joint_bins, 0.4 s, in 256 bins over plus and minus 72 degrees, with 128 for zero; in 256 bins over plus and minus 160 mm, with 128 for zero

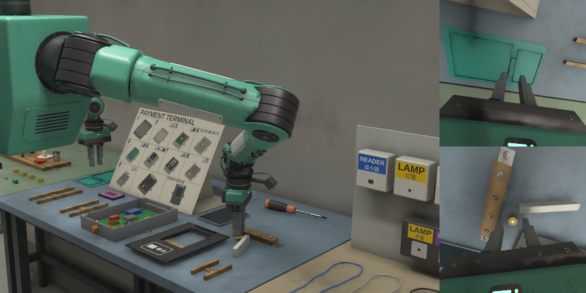R joints 69 55 -104 105 -112 64 -62, 498 -300 32, 0 0 -100, -87 -49 0, 36. L joints 63 63 -87 90 77 -69 -62, 560 456 68, 0 1 -100, -100 0 0, 23. Torso joints 784. Base. Camera -654 -1344 638, 70 68 -23, 70 -72 0

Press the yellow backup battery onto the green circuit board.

126 127 127 126 126 125 127 1 128 128 128 128 128 128 128 53 128 128 128 128
